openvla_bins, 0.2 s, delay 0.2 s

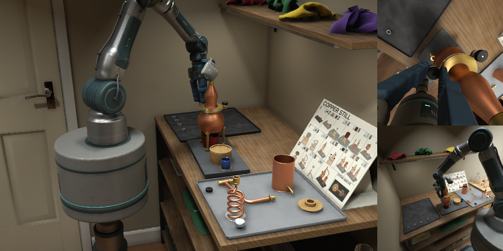R 64 -113 1954, 12 97 22, 60 11 -79, 26. Base. Camera 825, -2 -93 -36

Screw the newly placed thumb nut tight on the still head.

127 129 127 129 152 137 48 128 128 128
